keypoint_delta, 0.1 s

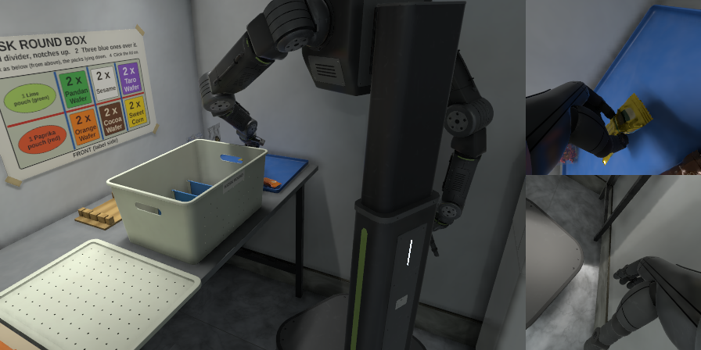R 523 745 1008, 11 98 -18, -51 21 83, 81, tips 13 -10 103, 18 89 104, 3 90 105, -11 90 102, -24 88 86. L -66 529 1353, -23 97 10, -42 0 -91, 9, tips 13 -24 104, 13 -55 105, 6 -36 60, -8 -34 53, -18 -33 48. Base. Camera 1317, -1 41 91, 100 3 0

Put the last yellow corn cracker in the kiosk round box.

R500500500t500500500i500500500m500500500r500500500l500500500 L496451482507502502504502494t500499500i499500500m500500501r500500500l500500500 B500500500
